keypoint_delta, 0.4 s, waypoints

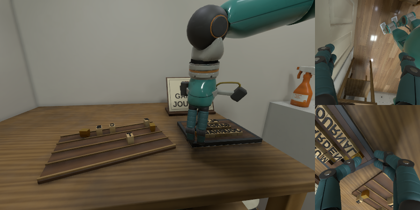R 104 163 312, 6 99 16, -41 17 -90, 24, tips 0 -21 143, 12 21 146, -12 20 146. L -301 -75 -274, -1 100 0, 96 1 27, 126, tips 0 75 145, 12 -74 147, -12 -74 147. Base. Head -46 16. Camera 200, 0 27 96, 100 0 0

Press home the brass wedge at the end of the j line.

R500501502503499507497501493t500494505i500502500m500503500 L500500503500500500500500500 B500500500
